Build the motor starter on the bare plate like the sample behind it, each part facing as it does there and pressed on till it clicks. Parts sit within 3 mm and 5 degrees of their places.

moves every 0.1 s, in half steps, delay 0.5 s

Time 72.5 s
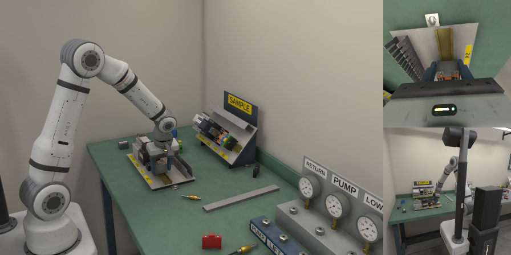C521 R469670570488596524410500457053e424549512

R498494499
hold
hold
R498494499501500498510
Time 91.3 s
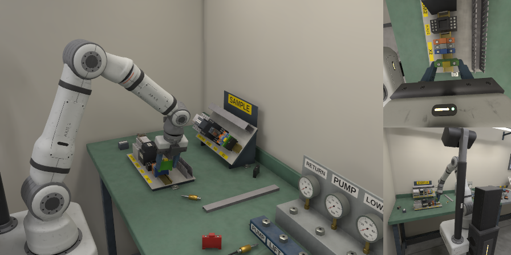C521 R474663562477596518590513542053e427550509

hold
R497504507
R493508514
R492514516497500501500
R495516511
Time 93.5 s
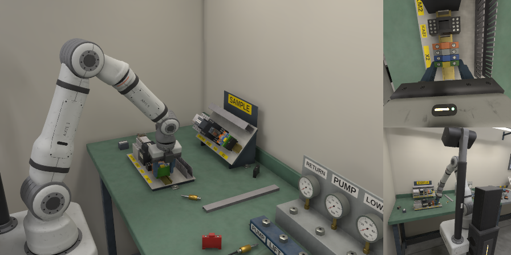C521 R471669565488597523590501543053e424549509

R499518502500500500500
R498524504
R498530504
R496530503
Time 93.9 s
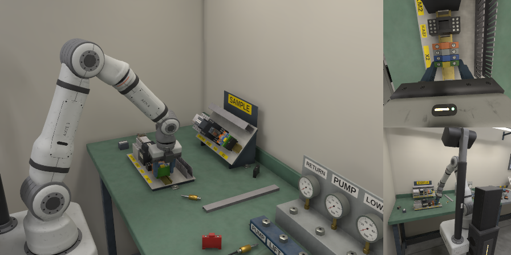C521 R472669565488597523590501543053e424549509

R496528503
R497518501
R498508499
R498500499
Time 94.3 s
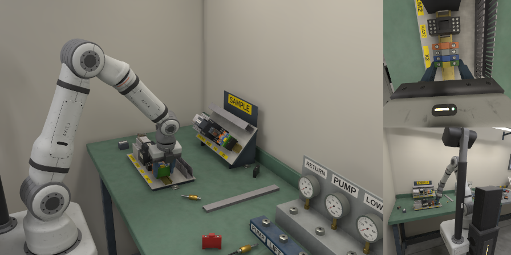C521 R472670565488596524590501543053e425549510

R498494499
hold
hold
R499494497498500499510
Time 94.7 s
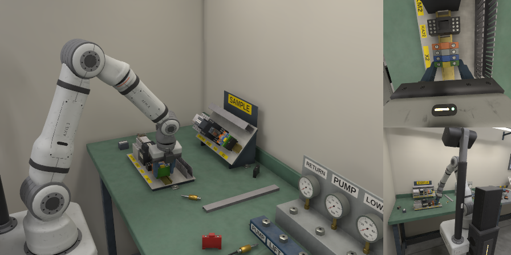C521 R472670565488596524590501543053e425549509

R499494497498500499509
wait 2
R502496501
R503484499
R508466493
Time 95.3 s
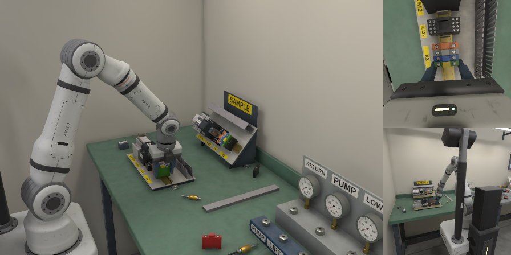C521 R472670565488596524590501543053e425549509

R523442489501498498500
R545426488501496494512
R580436494499490479500
R612456498498486462500
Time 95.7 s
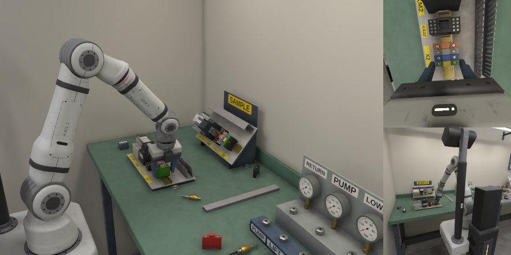C521 R472668565488597523590501543062e424548508

R632476502496482447500
R633482503496478443500
R633486505494474446500
R633492508494472457500
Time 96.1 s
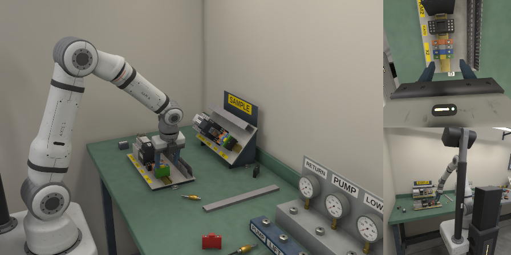C521 R478656563491597523589498545069e421547504

R629500508489470477500
R623506507484470497500
R617512509477470516500
R608516509474472527500
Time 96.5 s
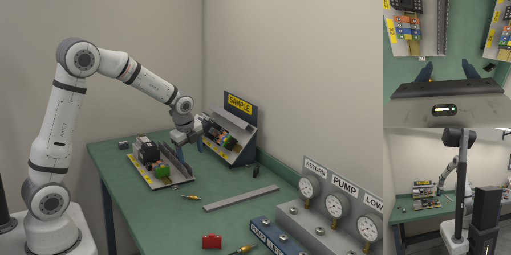C521 R505651563522595522576469558074e425548506

R595518510475476530500
R582518510478480527500
R569518513483486521500
R565524517487488514500
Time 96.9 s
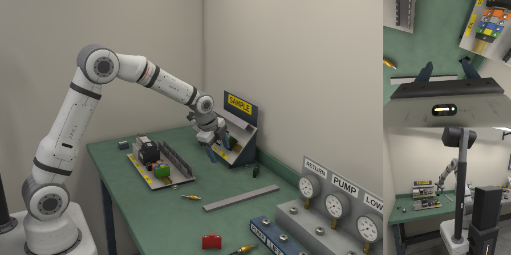C521 R531651564528594519558468575074e444559513

R557528520492492507500
R543532525496496503500
R534532527
R519530525
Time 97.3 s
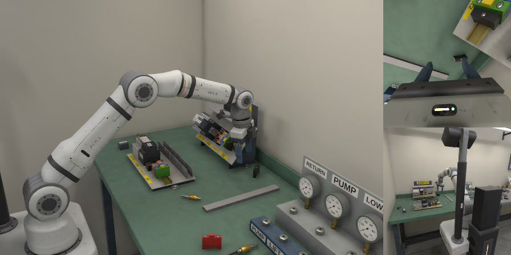C521 R550655566505600505548493588074e467584523

R506528520
R498514514
R498504508
hold
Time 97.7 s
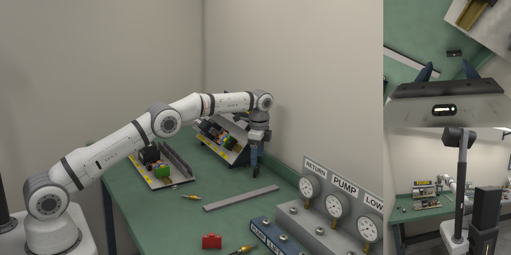C521 R561661570499600500544501590074e479611529

hold
hold
hold
R498508499
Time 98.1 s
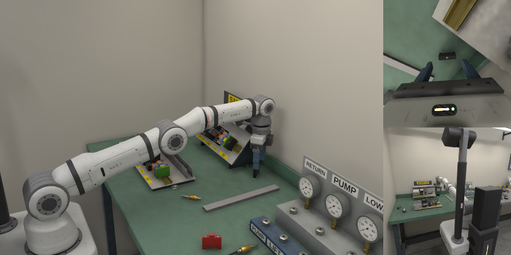C521 R562666574500600500544500590074e480618531

R496518498
R496528498
R498536499
R500534500
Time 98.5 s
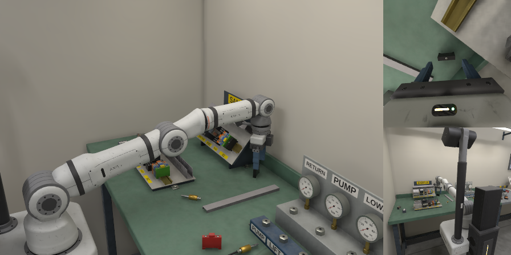C521 R562666574500600500544500590074e480619531

R500524500500500500461
R500514500
R500508500
hold
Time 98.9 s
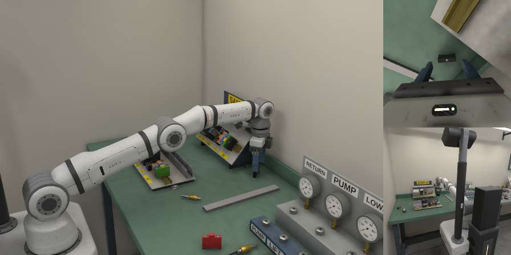C521 R562671574500600500544500590074e479614531

hold
hold
hold
R503482488
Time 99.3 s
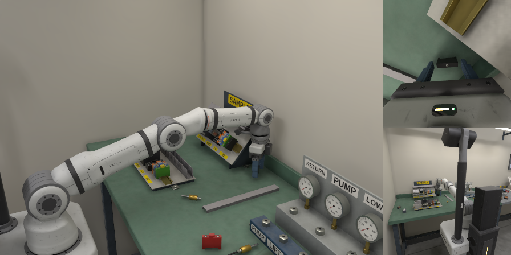C521 R562675574500600500544500590058e479614531

R503464475
R495438458501502498500
R480424449503504495500
R465426452507508490500
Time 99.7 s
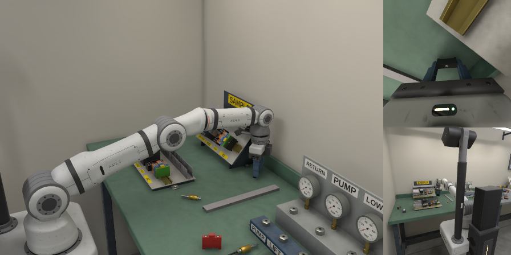C521 R562676574500600500544500590047e479614531

R453440464509512485500
R440454476513516477500
R429460482515518472500
R413466483521522470500
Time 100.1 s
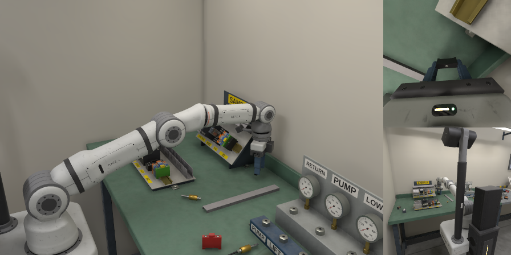C521 R562667568501600500545500590047e476599526

R397472489527524471500
R384478492525526479500
R377484493521528492500
R376496497512528512500
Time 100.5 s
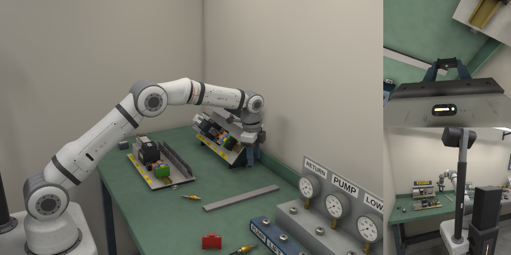C521 R552655561515599508552486584047e458570516

R370504498500528533500
R366512499487526547500
R366518499479526554500
R368524498475524552500
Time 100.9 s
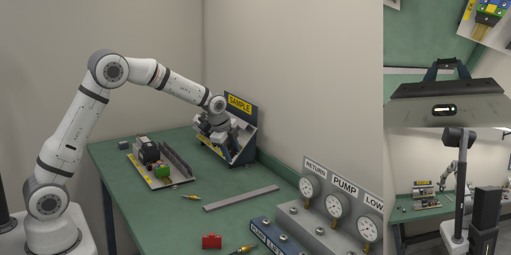C521 R530649559536591520561461569047e433551507

R374530500473522547500
R395542501477516535500
R428552503486510520500
R459554503
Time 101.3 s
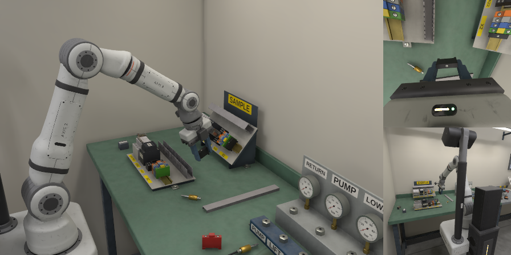C521 R503649559518598512580479555047e423548506

R482542500498502504500
R496526500
R502514501
hold
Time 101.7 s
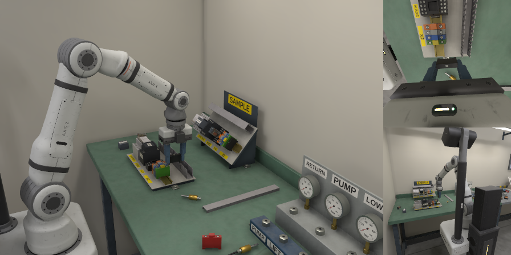C521 R479656559491599495589511544047e424549511

hold
R500500500
hold
hold
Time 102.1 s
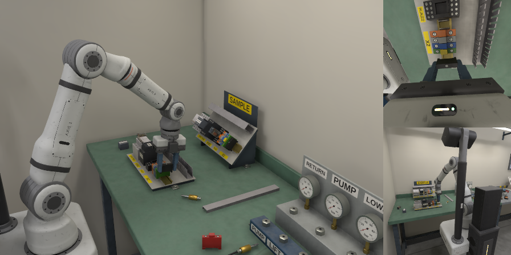C521 R475664559488599494590513542047e426550513

hold
R497504507
R493508514501500498500
R493514514
R495518511
R497518505
R499518502
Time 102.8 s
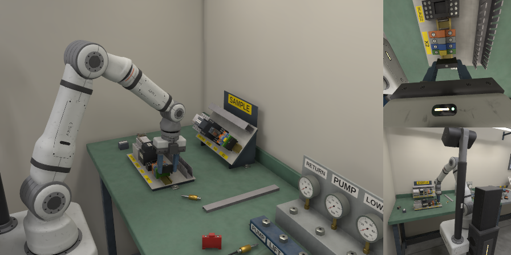C521 R475665559488599494590513542047e426551514

R498512499
R496508498
R495504497
R491502496501500498500
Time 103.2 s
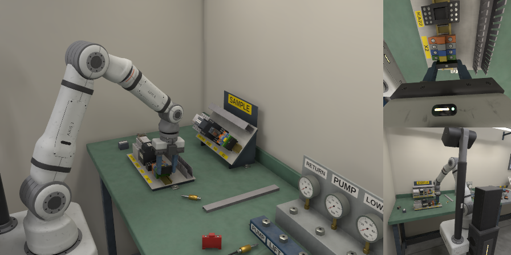C521 R474668562489599494590512542047e427552516

R495500496503500493500
R495500496505500489500
R495500496506500487500
R495500496506500487500
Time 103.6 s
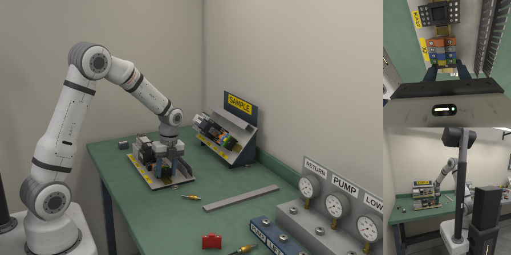C521 R474670562489599494590512542047e427552516

R497502496503498493500
R499502497
R501502498
hold
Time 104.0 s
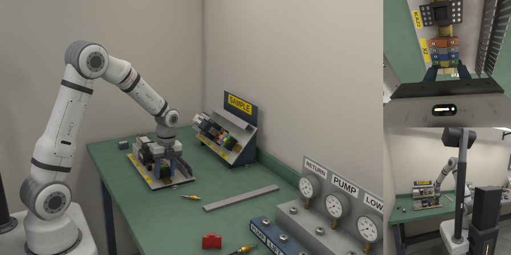C521 R473671562495600498590505543047e424550514

hold
R501510498
R500518500500500500500
R500524500
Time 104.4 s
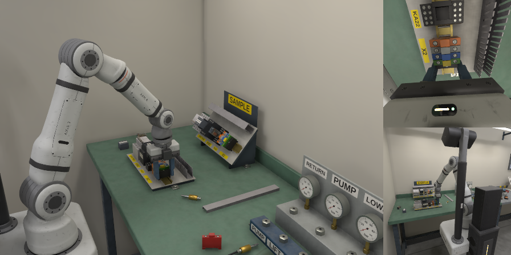C521 R473671562500600501590500543047e423549513

R501530498
hold
hold
R499520497
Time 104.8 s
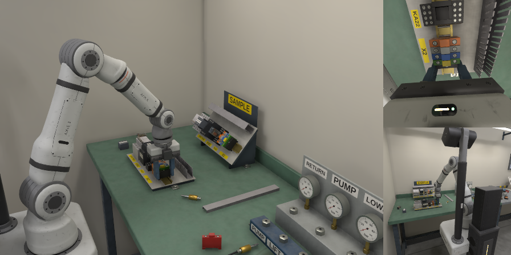C521 R473671562500600501590500543047e423550513

R499508497
R499500497
R499494497
hold
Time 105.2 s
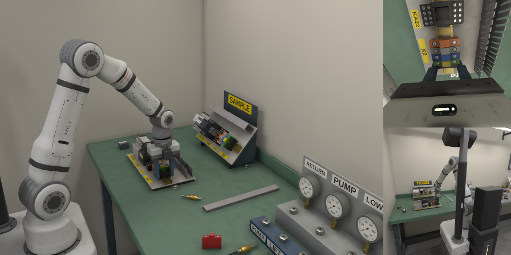C521 R473671562500600500590500543047e424550514

hold
R499494497503500499510
R499494497503500499509
hold
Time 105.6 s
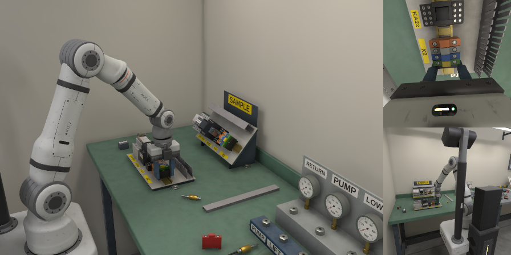C521 R473671562500600500590500543047e423550513

hold
R502498501500500500500
R502484501
R503466499
R519442489501508498500
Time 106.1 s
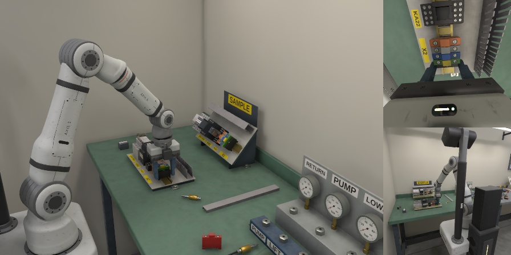C521 R473670561500600501590500543056e422549513

R541430475504520495500
R566442463513536486500
R580464456520550481500
R583482455524558478500
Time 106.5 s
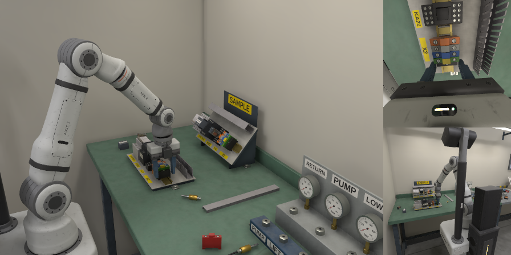C521 R473667561500600501590500543056e421548511

R580490456524560478500
R580494458522560482500
R578496457520562490500
R577502454515562501500
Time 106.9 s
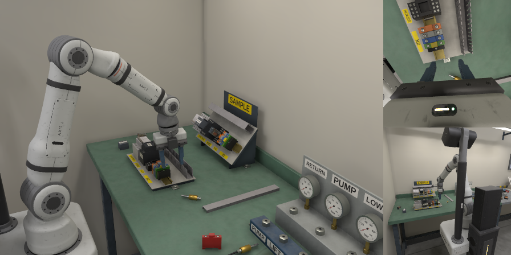C521 R486656555509599508597489520056e418546503

R575506454510562511500
R571510456504562520500
R569514457499560526500
R569518457496558531500
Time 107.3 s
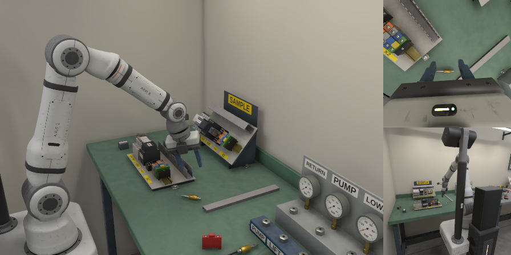C521 R502654545527595516594478474056e419545499

R571524458494556532500
R567530465493548528500
R560532475495538520500
R544528487498522510500
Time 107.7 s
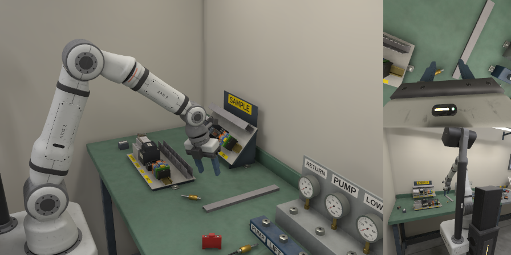C521 R517656536520598508575490435056e432550501

R527524495
R513514502
hold
hold
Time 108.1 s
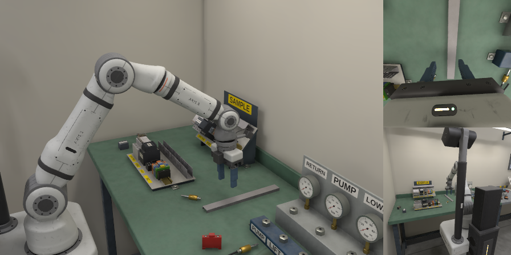C521 R531662529501600501549500413056e451561503

R500500500
hold
hold
R505512504
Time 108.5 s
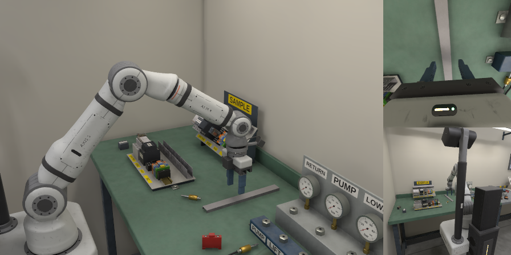C521 R535665528500600500546500411056e455564504

R511524510
R520540514
R526548515
R525544512
R520532509500500500460
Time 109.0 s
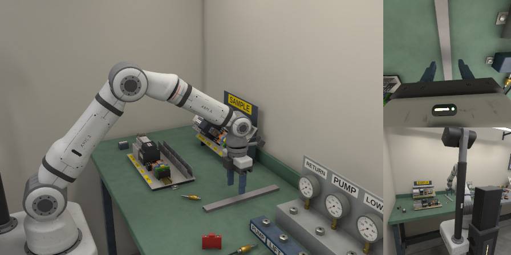C521 R535665528500600500546500411056e456565504

R510518507
R505508504
R502502501
hold
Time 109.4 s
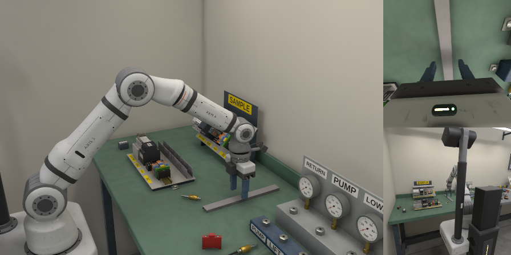C521 R540674531500600500546500411056e462571507

hold
hold
R499478502
R496450503501494498500
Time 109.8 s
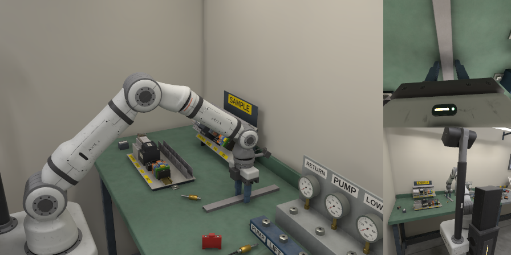C521 R542678532500600500546500411030e464573508

R490414511502482490500
R483390523504470482500
R470382541506460474500
R460388556506456468500
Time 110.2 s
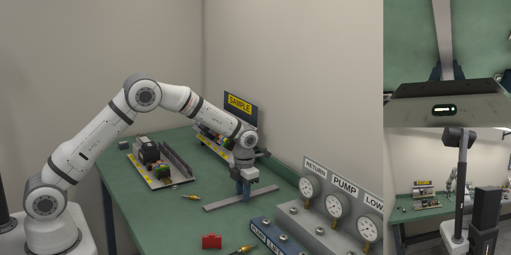C521 R542677532500600500546500411028e463572508

R450402569506452463500
R440416580506448463500
R429434590505446467500
R422450596501444474500
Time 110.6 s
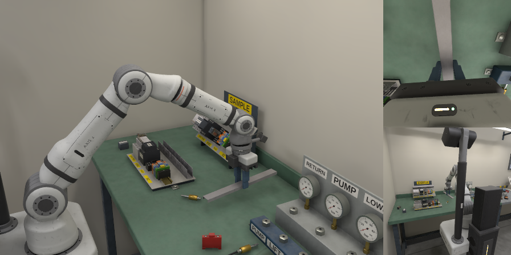C521 R540659536509600503559497419028e450561506

R414468597493444488500
R410484597487444500500
R408502596479444517500
R407516593472446527500
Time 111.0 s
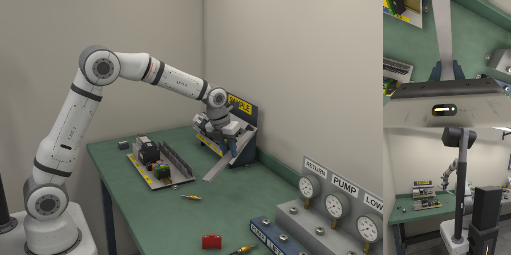C521 R528639551531594515581482445028e429549504

R410532588468448536500
R411546582468452540500
R417562572470456541500
R429576562473460538500
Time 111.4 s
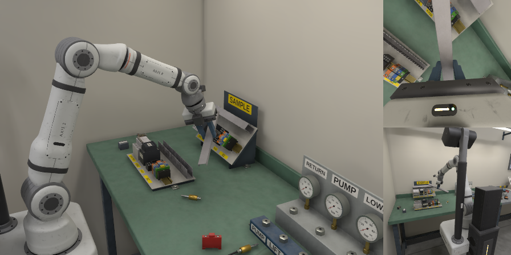C521 R510633571530593522595474483028e422548507

R448582544480468528500
R469576528489476519500
R483556512495488511500
R494538504
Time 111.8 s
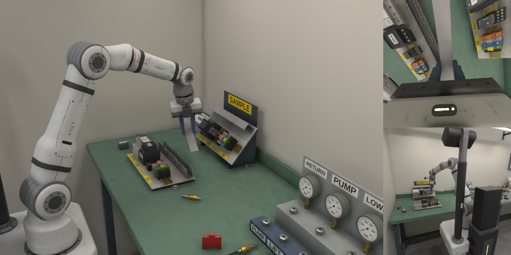C521 R491640589500600506598498522028e430556524

R500520500
R500508500
hold
R500500500500498500500
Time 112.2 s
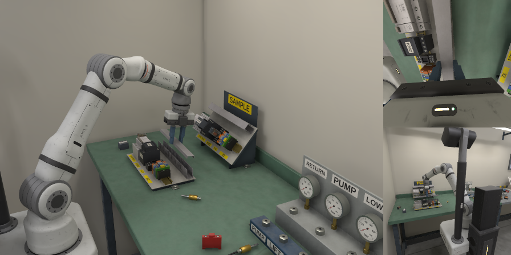C521 R482656598482598491589520541028e436566536

hold
hold
R498510499
R498518499
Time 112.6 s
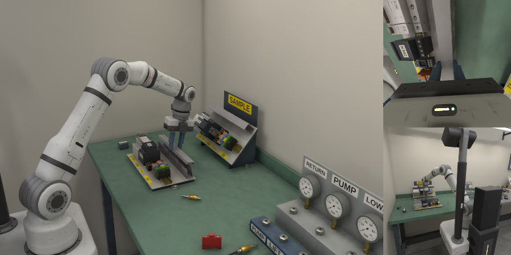C521 R481660598481598491589521541028e437567537

R498520499501500503500
R500514500
R499510497
R496506498
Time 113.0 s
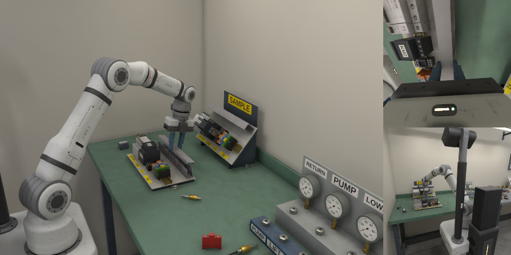C521 R481660598481598491588521542028e437567537

R495502497
R493502497502500496500
R493502497505498489500
R493504497509498482500
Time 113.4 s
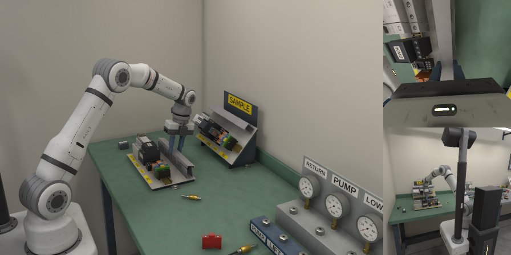C521 R481664598480598491588522542028e438568538

R493506497509498480500
R493508497509498480500
R495506497505498489500
R496506498
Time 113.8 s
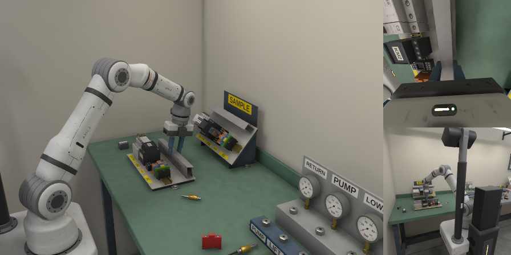C521 R480665597483598492589518542028e436566536

hold
hold
R498512499500500500500
R498520499
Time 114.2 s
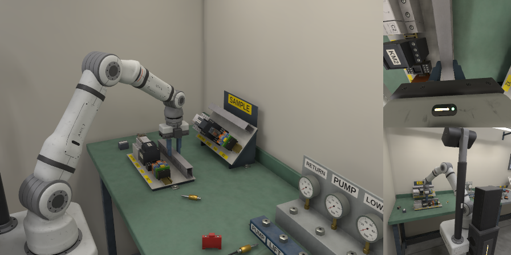C521 R481666597500600500590500543028e430561533

R500528500
R498534499
hold
hold
